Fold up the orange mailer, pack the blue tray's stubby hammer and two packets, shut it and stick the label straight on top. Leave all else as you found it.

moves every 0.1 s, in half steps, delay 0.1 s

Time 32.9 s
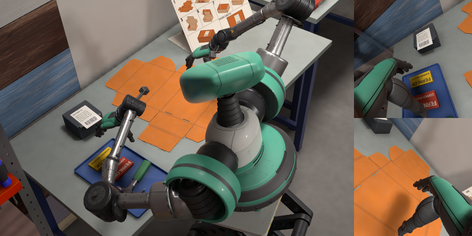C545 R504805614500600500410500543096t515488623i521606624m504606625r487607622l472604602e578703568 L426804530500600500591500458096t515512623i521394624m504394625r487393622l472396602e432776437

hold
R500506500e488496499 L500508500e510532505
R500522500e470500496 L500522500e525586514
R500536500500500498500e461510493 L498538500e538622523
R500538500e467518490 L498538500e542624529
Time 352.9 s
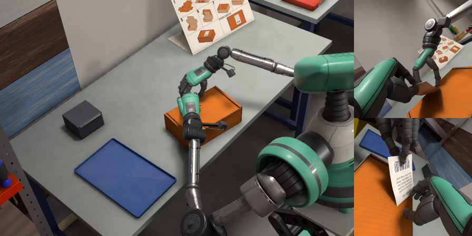C545 R493816587478597490411476460033t518525624i521572625m504572626r488573621l472575610e602787577 L493798563492568573508574433000t514462623i517452624m507455563r490457556l478458551e499799428

Rt495491501 L501468488502494500500
Rt494491501
Rt494490501 L498500502500500500500
Rt494490501
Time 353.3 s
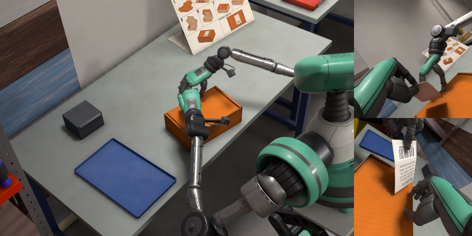C545 R493816587478597490411476460033t518525624i521572625m504572626r488573621l472575610e602787577 L494792560489567574510574434000t514462623i517452624m507455563r490457556l478458551e499800427

Rt494490501
Rt494489501
R500514506 L500500502500496500500
R491514513t495489501 L502498504502484496500e525538516
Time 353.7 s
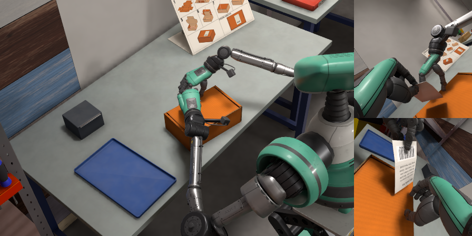C545 R493816587478597490411476460034t515524624i521572625m504572626r488573621l472575610e602787577 L494792561489567574510574434000t514462623i517452624m507455563r490457556l478458551e499799427

R481514519 L504496506504470494500
R478514524 L502496506505462492500
R480512524t498492501 L502496506505460492500
R485504517 L503496508505458492500e570564557
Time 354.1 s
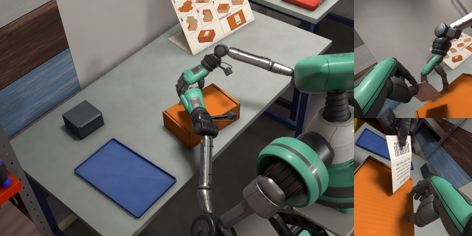C545 R490816590478597490411476460038t513520624i521572625m504572626r488573621l472575610e597784575 L494791561479566572524575439000t514462623i517452624m507455563r490457556l478458551e508811433

R491496511t499494501 L505494508505458492500
R496486506t499496501 L507492508506460494500
R504474506t500499500 L509494507506462494500
R521466509500502502500t502505500 L511496511508468497500t504484494
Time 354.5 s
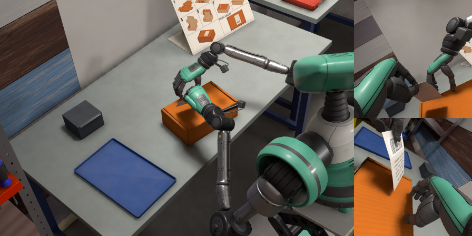C545 R488815592479597490411476460044t512514625i521572625m504572626r488573621l472575610e593781574 L494790562463564567545575452000t514462623i517452624m507455563r490457556l478458551e522823445

R541468517500506500500t503507499e548504531 L518500521510476501500e533510540
R568472527500510500500 L524504532515486507500e512502523
R591472536500512500500 L529508540517496513500e509500515
R601470539500514500500t501502500 L531510544519500515500e505500514
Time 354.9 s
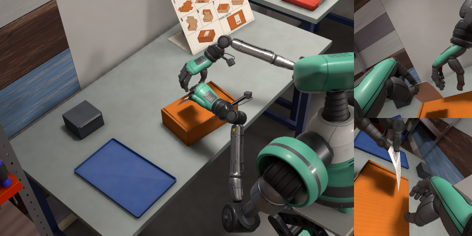C545 R496808596477597492410476464038t514520625i521572625m504572626r488573621l472575610e603782580 L497789566451559564552579467000t515462623i517452624m507455563r490457556l478458551e530825454

R593472535498514500500 L529508540517500513500e497496514
R558484522 L518504525511500509500e495496510
hold
R500500500500500498500
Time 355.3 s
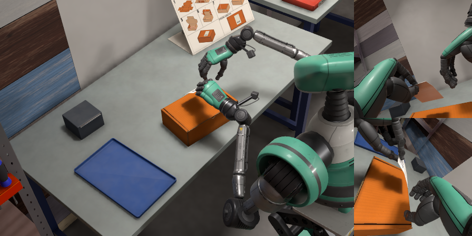C545 R514803602476597493407475472036t515521625i521572625m504572626r488573621l472575610e621785586 L502790574446547570545586476000t515462623i517452624m507455563r490457556l478458551e530825457

L498500498500502498500
hold
L502500500500500500500
hold
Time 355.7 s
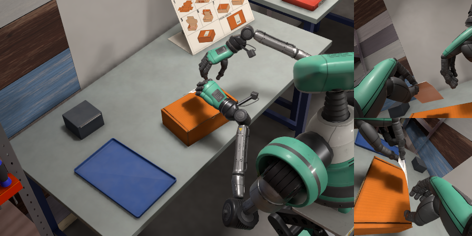C545 R514803602477597493407476472036t515522625i521572625m504572626r488573621l472575610e621785586 L502790574447547570545586476000t515462623i517452624m507455563r490457556l478458551e530825456

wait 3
L500498498
hold
hold
L504504502
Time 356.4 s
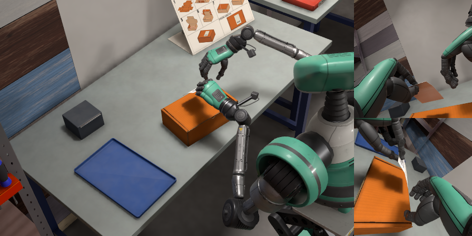C545 R514803602477597493407476472036t515522625i521572625m504572626r488573621l472575610e621785586 L502790574447547570545586476000t515462623i517452624m507455563r490457556l478458551e530825456

L515528519504498504500t504487495i502513494e486492507
L527552536508496505500t504490496i502511495e473484516
L522560526506498506500t503491497i501509496e483490509
R500500500 L515554509t502493497e500502496
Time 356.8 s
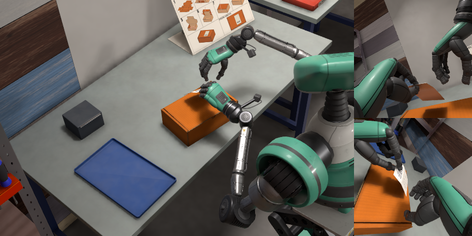C545 R514803602477597493407476472036t515522625i521572625m504572626r488573621l472575610e621785586 L506797579444543571543588480000t515462623i519452624m507455563r490457556l478458551e528823458

L512546493500500500500t503493498i501507497
L513538485e519512481
L513536481t503493498i501506498e520512476
L513534481
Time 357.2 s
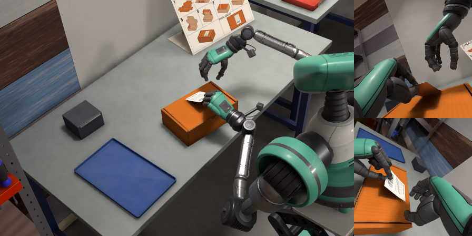C545 R514802602477597493407476472036t515522625i521572625m504572626r488573621l472575610e621785586 L508807577444542571543588481000t515463623i518452624m507455563r490457556l478458551e529825456

L509522487t503494498
hold
hold
Li501505497
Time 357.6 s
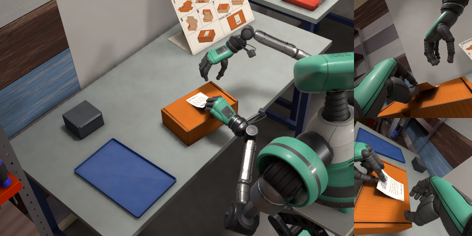C545 R514803602477597493407476472036t515522625i521572625m504572626r488573621l472575610e621785586 L510811575444543571543588481000t515463623i518452624m507455563r490457556l478458551e531826453

R494500496
R466508478500498500500
R437518458
R420524446500498500500
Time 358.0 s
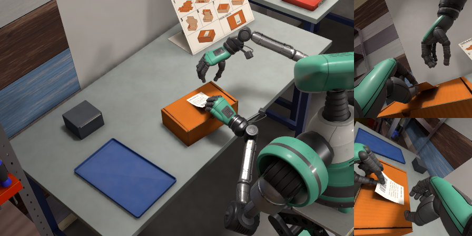C545 R509804600477597493407476471036t515522625i521572625m504572626r488573621l472575610e619785586 L510811575444543571543588481000t516463623i518452624m507455563r490457556l478458551e531826453

R420528448500498500500
R437540456
R458550469
R479548485
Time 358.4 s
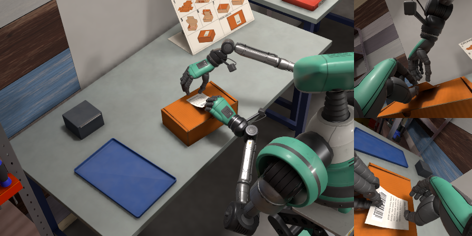C545 R494811590478597492408476470036t515522625i521572625m504572626r488573621l472575610e606786580 L509811575444543571543588481000t516463623i518452624m507455563r490457556l478458551e531826453

R494534494
R500518500
Rt499498500
hold
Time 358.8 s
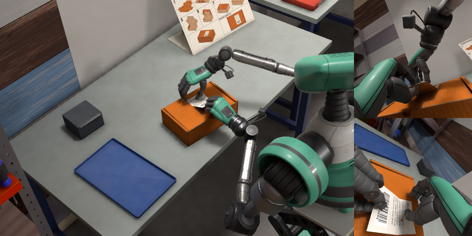C545 R493816589477597493408476470033t516524624i521572625m504572626r488573621l472575610e604788578 L510811575444543571543588481000t516463623i518452624m507455563r490457556l478458551e531826453

Rt499496500
Lt502496499i500505499
Rt499495501 Lt501499500i500502500
Lt500501500i500499500
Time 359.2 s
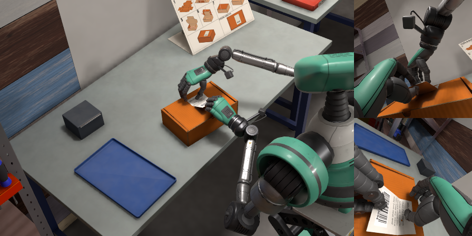C545 R493816589477597493408476470034t516524624i521572625m504572626r488573621l472575610e603788578 L510811575444542571543588481000t515463623i518452624m507455563r490457556l478458551e531826453

Rt498494501 Lt500501500
Lt500502500i500497500
Rt498494501 Lt500502500i500497500
Rt498494501 Lt500507500i499491500m500501502r500501501l500501501
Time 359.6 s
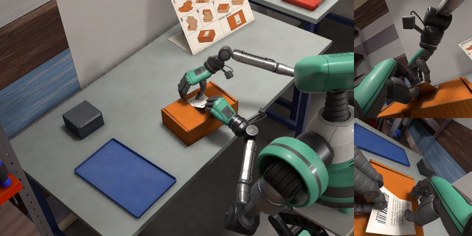C545 R492816588477597493408476470034t515523624i521572625m504572626r488573621l472575610e603788578 L510811575444543571543588481000t515465623i518450624m507455563r490457556l478458551e531826453

Rt498493501 Lt500508501i498489501m500501506r500501502
Lt500509501i498489501m500502505r500502506l501502505
Lt501507501m500500505r500501504l501501504
Rt498493502 Lt501506500r500501503l501501506
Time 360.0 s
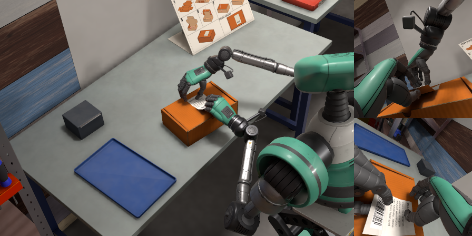C545 R492816588477597493408476470035t515523624i521572625m504572626r488573621l472575610e603788578 L510810575444543571543588481011t514473624i516438625m507457568r490459559l478460554e531826453

Rt498492502 Li499498500m500500502r500502503
Rt498492501 Lt502502500m500500502r500502503l500501504
Lt502500500m500500502r500501503l500500502
Lm500500502
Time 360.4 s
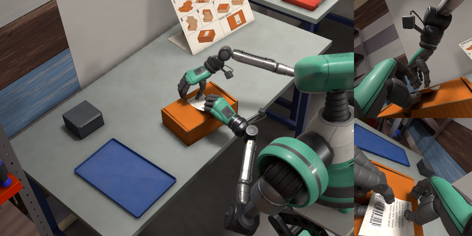C545 R492816588477597493408476470035t515522625i521572625m504572626r488573621l472575610e603788578 L510810575444542571543588481016t514477624i515436625m507456571r490461563l478461559e531826453

Rt498492501 Lt503498500m499500502r500499502
Rt498491501 Lt503498501m499500502
L498500504t503498501m500500502
L498502504t502498501m500500502
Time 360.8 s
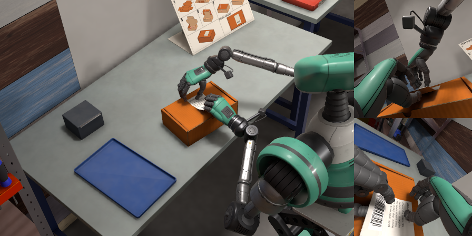C545 R492816588477597493408476470035t515522625i521572625m504572626r488573621l472575610e603788578 L510810575444542571542588481015t516475624i515435625m506457573r490460565l478461559e531826453

L498502504t501498500
hold
L500500502t500499500
Rt499491500
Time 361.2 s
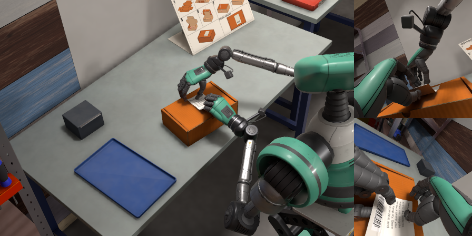C545 R492816588477597493408476470036t515522625i521572625m504572626r488573621l472575610e603788578 L510811576444542571543588481012t516473625i515435625m506457574r490460566l478461559e531826453

hold
hold
R502516502 L502500498t500500499
L504500496t499500499
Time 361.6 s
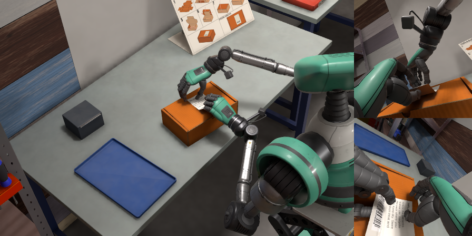C545 R492816588477597493408476470036t515521624i521572625m504572626r488573621l472575610e603788578 L510811576444543571543588481012t516473625i515435625m506457574r490460566l478461559e531826453

Rt498491501 L506500494t499501499
R502516504 L507500491t499500500
L507500489t500499500
L507500491t500497500
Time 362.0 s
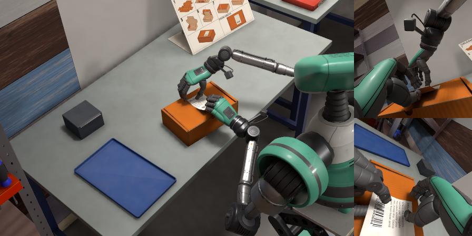C545 R492816588477597493408476470036t515522624i521572625m504572626r488573621l472575610e603788578 L511810574444542571542588481012t515473624i515435625m506457574r490460566l478461559e532826452

L504502496
hold
Rt498490502
hold
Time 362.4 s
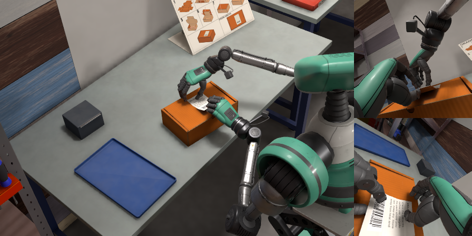C545 R492816588477597493408476470036t515522624i521572625m504572626r488573621l472575610e603788578 L512810572444543571543588481010t515471624i515435625m506457574r490460566l478461559e532826450

L500498500
L503490490
L504480478
L488472469494502496500
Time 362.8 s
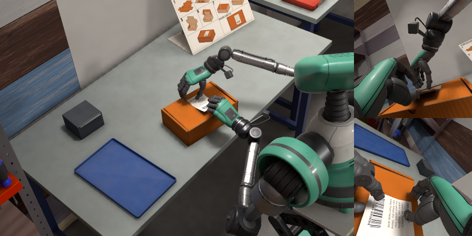C545 R492816588477597493408476470036t515522625i521572625m504572626r488573621l472575610e603788578 L513809571444542571543588481009t515470624i515435625m506457574r490460566l478461559e532827450

L467470466486506495500
L458478475477512492500e454482469
Rt498489500 L459492487471514488500e446474480
L461498493467516486500e445470488
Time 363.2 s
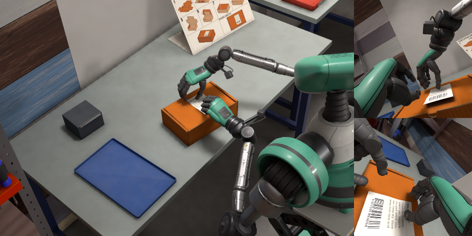C545 R492816588477597493408476470036t515522625i521572625m504572626r488573621l472575610e603788578 L507804564450553568545583468009t515470624i515435625m506457574r490460566l478461559e527825443

L463500493467516486500e443464492
L463500493467516486500
L461500493467516486500
L464502495467516486500
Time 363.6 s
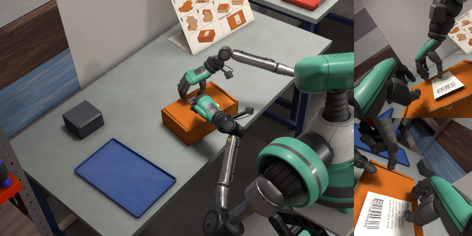C545 R492816588477597493408476470036t515521624i521572625m504572626r488573621l472575610e603788578 L500805562463573558547568444009t515470624i515435625m506457574r490460566l478461559e515818441

L464504495467516486500
L464506495467516486500
L466512496469514486500
R504516502500498500500 L472530502479510489500
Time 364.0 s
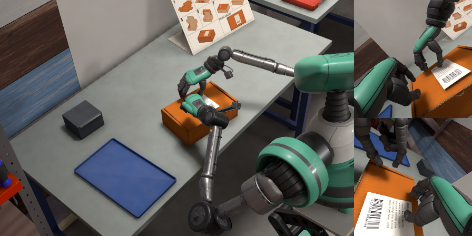C545 R492816588477597493408476470036t515521624i521572625m504572626r488573621l472575610e603788578 L492806560476587542545549425009t515470624i515435625m506457574r490460566l478461559e504808442

R504514502t498490501 L480546507488506495500
R504512502 L490548507
R504508502 L498538504
R501508508 L500522502
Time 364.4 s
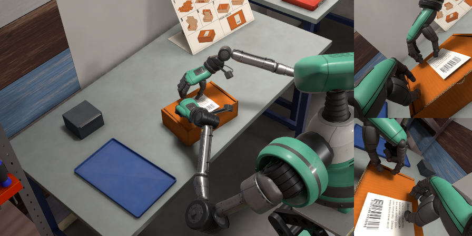C545 R492816588477597493408476470037t514521624i521572625m504572626r488573621l472575610e603788578 L489814561480591536543541420009t515470624i515435625m506457574r490460566l478461559e502806442

R495508514t500492501 Lt500501501
R489510519
R487510521t497495500 Lt499504501
Rt495497500 Lt499506501
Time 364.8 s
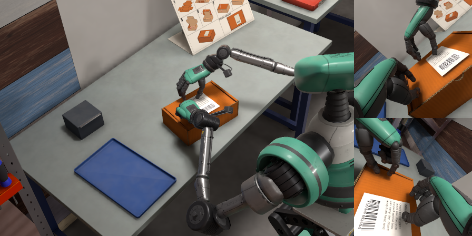C545 R491815590477597492408476470041t518517625i521572625m504572626r488573621l472575610e601787577 L489816561480591536543541420006t516467624i515435625m506457574r490460566l478461559e503807442

R499510508t495498500
Rt495499500 L500504500t498508502
Lt498508502
R500508504t494500499 L500502500t498509502
R502500502t494501499 L500486500
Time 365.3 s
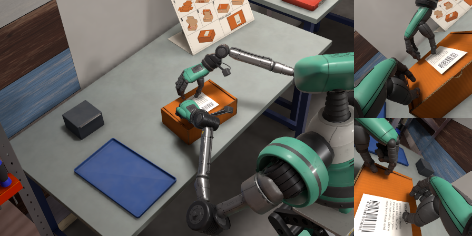C545 R490815591477597492408476470040t517517625i521572625m504572626r488573621l472575610e600786577 L489816561480591536543541420006t515467624i515435625m506457574r490460566l478461559e503807442

R504490500t495501499 L506472498502500500500t499509502
R502486502t498501500 L527480488512498505500t500503500e505504482
R502488504500498502500t502503500 L551498478521496513500t501497499
R500494504t503503500 L568514471527496516500t501495499
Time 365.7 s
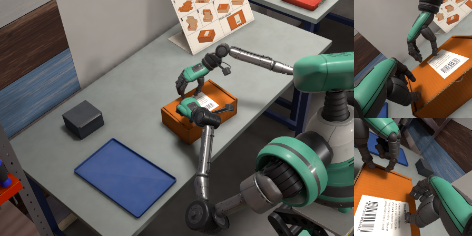C545 R490814592477597493408476470039t511519624i521572625m504572626r488573621l472575610e600785577 L491812560479590539543544421015t514476626i515435625m506457574r490460566l478461559e503807441

R500496506500498500500t503502500 L574518471529496518500
R499498508500498500500t502501500 L576522472529494518500
R499500510500498500500 L575526481527494516500
R498502506500498500500 L569538507519496511500
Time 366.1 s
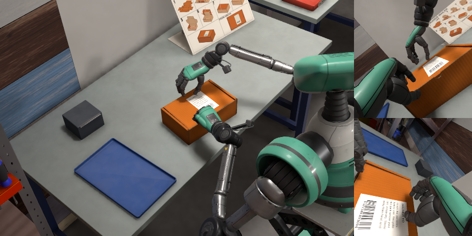C545 R490813593477597492408476468037t514521624i521572625m504572626r488573621l472575610e599784577 L506815555467577555539564434010t515471625i515435625m506457574r490460566l478461559e514816430

R498506504 L559548534510498505500e554538526
R498508502 L546546549e539528541
R498510504 L534540550
R498512502 L519524539
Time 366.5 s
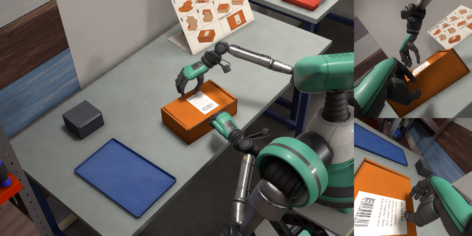C545 R490814594477597492409476468036t514521624i521572625m504572626r488573621l472575610e598784577 L518823560462569561537572441010t515471625i515435625m506457574r490460566l478461559e526824433

R500514498 L506514526
L499504514
hold
Rt502500501
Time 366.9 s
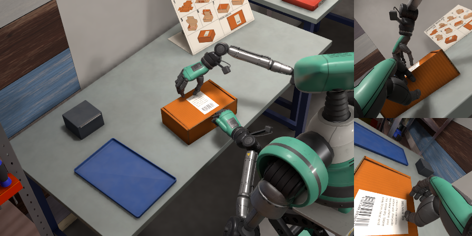C545 R490816594477597492409476468036t514521624i521572625m504572626r488573621l472575610e598784576 L520827566462569561537572441010t515471625i515435625m506457574r490460566l478461559e530826439

hold
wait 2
Rt502499500 L498500498
hold
R500508500t503499500 L498500498
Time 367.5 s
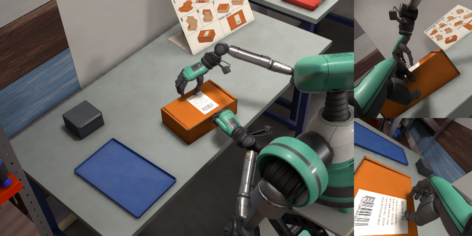C545 R490816594477597492409476467036t514522624i521572625m504572626r488573621l472575610e598784576 L520827566462569561537572441010t515471625i515435625m506457574r490460566l478461559e529826439

hold
hold
hold
R509508487
R518508477t503498500e533518514
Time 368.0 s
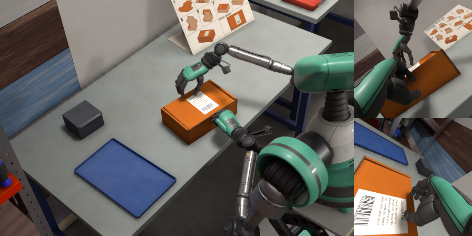C545 R490816594477597492409476467035t515522624i521572625m504572626r488573621l472575610e598784576 L520827566462570561537572441010t515471625i515435625m506457574r490460566l478461559e529826439

R524508472
R526508472
R526508470t502496501
R524506470t501495501
